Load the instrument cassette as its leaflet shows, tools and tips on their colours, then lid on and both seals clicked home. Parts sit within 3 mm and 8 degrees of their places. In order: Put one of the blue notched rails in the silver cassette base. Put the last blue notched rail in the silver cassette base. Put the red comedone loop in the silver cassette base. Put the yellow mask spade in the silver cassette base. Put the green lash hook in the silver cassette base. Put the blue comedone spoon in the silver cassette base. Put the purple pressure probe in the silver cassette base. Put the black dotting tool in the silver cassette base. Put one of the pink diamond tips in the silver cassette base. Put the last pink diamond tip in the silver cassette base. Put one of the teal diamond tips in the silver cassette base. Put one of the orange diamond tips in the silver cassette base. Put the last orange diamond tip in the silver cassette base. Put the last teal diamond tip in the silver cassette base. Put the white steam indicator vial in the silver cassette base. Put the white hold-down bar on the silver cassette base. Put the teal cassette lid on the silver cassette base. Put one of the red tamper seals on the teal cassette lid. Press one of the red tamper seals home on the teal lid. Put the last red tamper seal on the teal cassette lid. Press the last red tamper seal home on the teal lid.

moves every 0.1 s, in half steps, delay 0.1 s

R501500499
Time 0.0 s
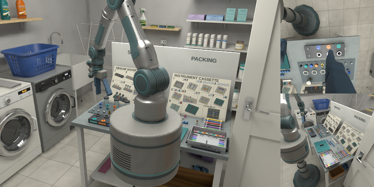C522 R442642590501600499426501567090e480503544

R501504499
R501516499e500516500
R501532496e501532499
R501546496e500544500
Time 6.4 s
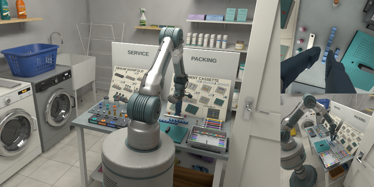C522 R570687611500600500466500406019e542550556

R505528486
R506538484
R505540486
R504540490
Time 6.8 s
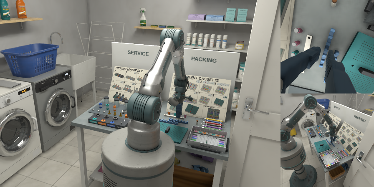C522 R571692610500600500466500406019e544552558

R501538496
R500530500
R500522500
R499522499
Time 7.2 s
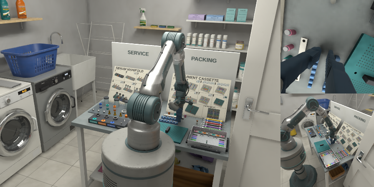C522 R572698609500600501466501406017e546556560

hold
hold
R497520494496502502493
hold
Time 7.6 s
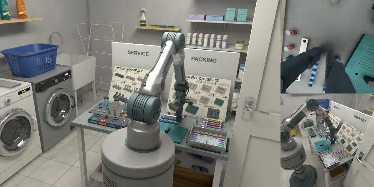C522 R572698609501600502466502406016e546556560

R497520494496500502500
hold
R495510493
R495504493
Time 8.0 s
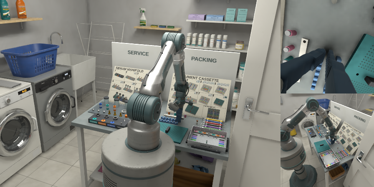C522 R572699610500600502466502406007e546556560

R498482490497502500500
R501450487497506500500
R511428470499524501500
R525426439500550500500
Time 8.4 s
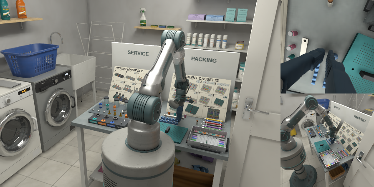C522 R572692608500600500462500408008e545553558

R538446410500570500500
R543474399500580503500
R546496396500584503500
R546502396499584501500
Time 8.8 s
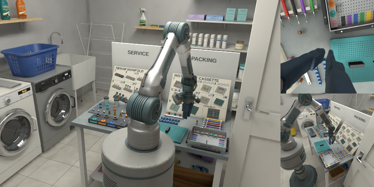C522 R580683589499600501421500439008e547542545

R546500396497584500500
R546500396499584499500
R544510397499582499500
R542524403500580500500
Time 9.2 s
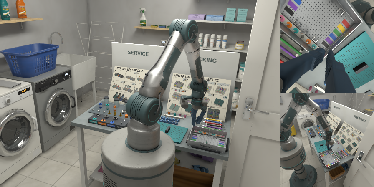C522 R590683567500600501400500497008e553538534

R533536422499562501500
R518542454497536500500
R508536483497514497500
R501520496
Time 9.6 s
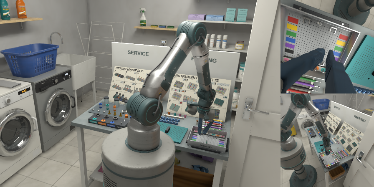C522 R596690554499600500406499535008e561540528

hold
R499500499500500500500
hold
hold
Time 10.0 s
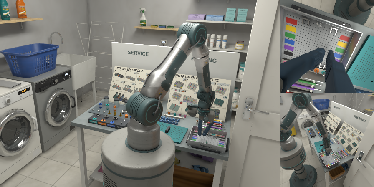C522 R596691554500600500407500536008e563541529

R488488513500488500511
R475478534500474500500
R456478563501452499500
R442488588501434499500
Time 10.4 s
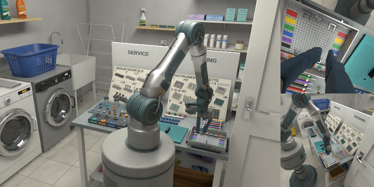C522 R593688559500600500403500523019e560540530

R433496601500426500500
R432500605500422500500
R432500605500420500500
R430500604501420501500
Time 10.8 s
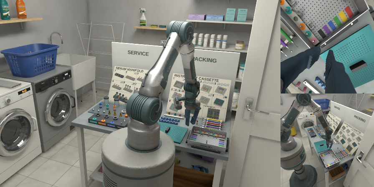C522 R579687580501600500405500468019e550541540

R430502604501422501500
R432504605501422501500
R434508602501424501500
R439516591501430501500
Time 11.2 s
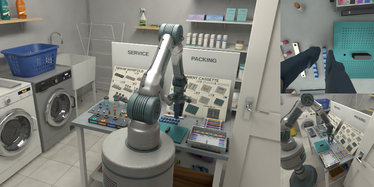C522 R565687603500600499439500421019e541545552

R456528563501452501500
R476532535501474501500
R492522512501490501500
R499508501
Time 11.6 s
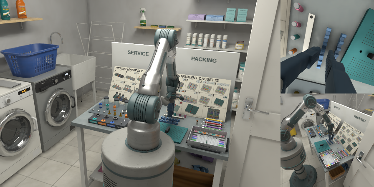C522 R558693615500600499466499406019e536552561

hold
hold
hold
hold
R504518501501498499500
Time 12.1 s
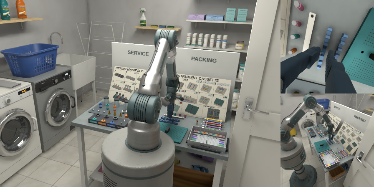C522 R557693615500600500466499406019e536553562

R509534502501496499500
R506538503
R501528501
R500516500
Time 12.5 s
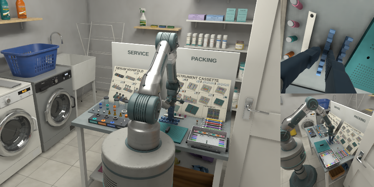C522 R559699616500600500467500405019e538557564

hold
hold
hold
R500500497500500500490
hold
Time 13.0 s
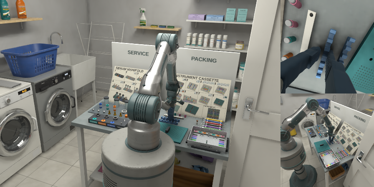C522 R559701616500600500467500405019e538558565

hold
R499500499501500501497
R499496499
R500488497500500500497
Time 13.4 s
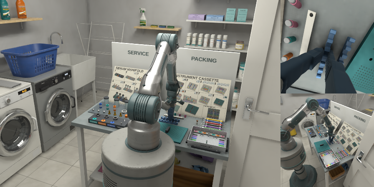C522 R559701616500600500467500405011e538558565

R502470491501504499500
R508448483501510499500
R523438459500530500500
R543448426499554501500
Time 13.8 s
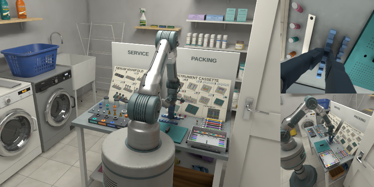C522 R559694615500600501464501407011e537553562

R557468401499572501500
R562486389499580501500
R564498388499582501500
R565502386497582500500
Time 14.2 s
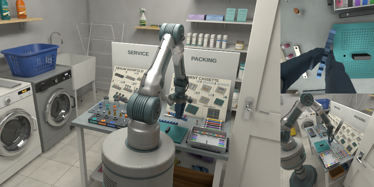C522 R570687596500600501425500434011e543543549

R565502386497582500500
R564502388497580500500
R564504391499580499500
R561512396499578499500
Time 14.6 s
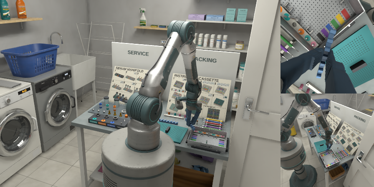C522 R584687572499600500401499489011e552540537

R548522414497562500500
R530532446497538500500
R514530475499518499500
R505516491
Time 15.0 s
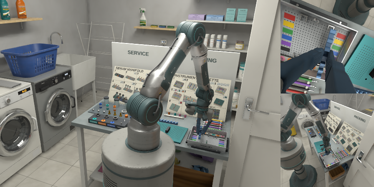C522 R594691555498600500406498533011e561541529

hold
hold
hold
hold
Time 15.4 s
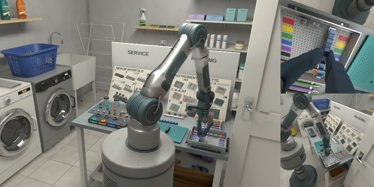C522 R595693554499600500407499536011e563542530

R499512499497502497500
R497522497497502494500
R497524497497502494500
R498522496497502494500
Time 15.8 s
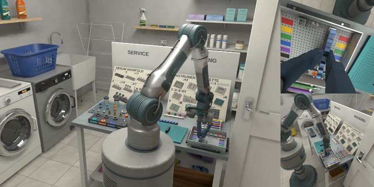C522 R595695554501600498407501536011e563543531

R499516499
R497510500
R497504500
R496504502
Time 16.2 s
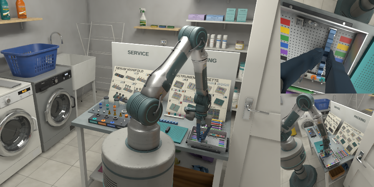C522 R595698553503600497407504537011e564545533

R497504500502498504500
R499504499505500510500
R500506497506500511500
R500506497503500508500
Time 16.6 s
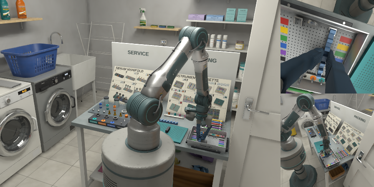C522 R594699554500600498407501537011e566546533

R499506499502500504500
hold
R499502499
hold
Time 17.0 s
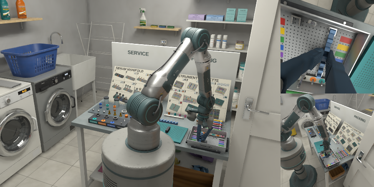C522 R594700554496600500407496537011e567547532

hold
R499502499500500500508
hold
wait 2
R499494499
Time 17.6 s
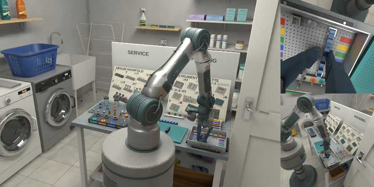C522 R594700554496600500407496537019e567547532

R497478500
R497468500
R497472500
R490472508500492500500
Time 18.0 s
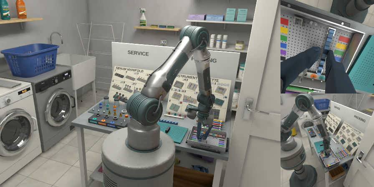C522 R594696554496600500407496537019e565544531

R480464522500478500500
R464464546501460499500
R445478566501440499500
R433490583501426499500
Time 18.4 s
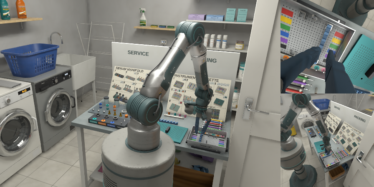C522 R590689559497600500402497522019e559540531

R429498587501422499500
R431500586501422499500
R431502586501424499500
R432502587501424499500
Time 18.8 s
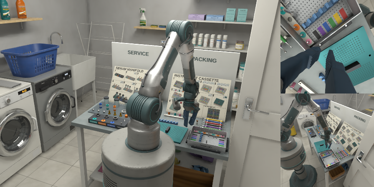C522 R576687577499600499406498467019e548540541

R429502587503422500500
R432506584501424501500
R436514580501428501500
R449522565503442500500
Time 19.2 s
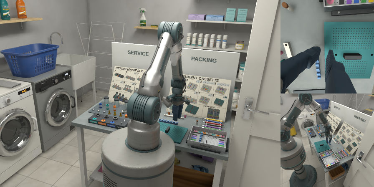C522 R562688596500600498439499421019e539543551

R468530538504464501500
R485526516503484503500
R497516503501496501500
R500504500
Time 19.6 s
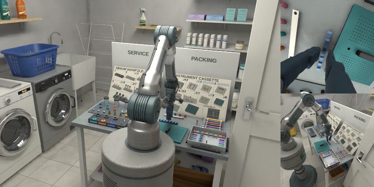C522 R555693605500600499465499406019e535548558

hold
hold
R496518499
R494534500
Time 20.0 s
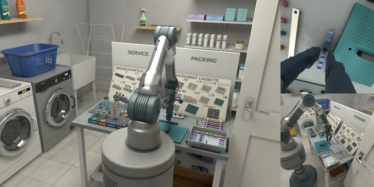C522 R554694606500600500465500406019e535548558

R496536502
R499526501
R500516500503500500500
hold
